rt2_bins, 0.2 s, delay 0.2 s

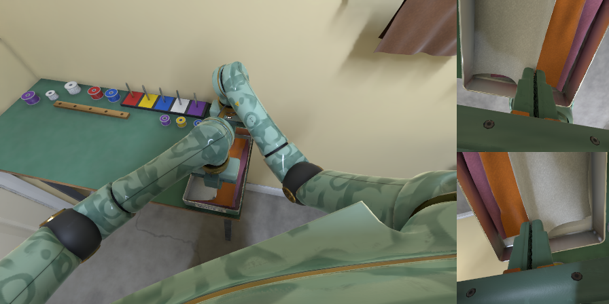R 496 -171 71, 0 0 -100, 55 84 0, 2. L 346 -75 71, 0 -1 -100, -53 -84 1, 2. Base. Head -20 57. Camera 120 -24 595, 51 -19 -84, -35 -94 0

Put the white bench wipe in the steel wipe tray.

0 125 123 123 128 128 128 245 125 123 123 128 128 128 243 128 128 128 128 128
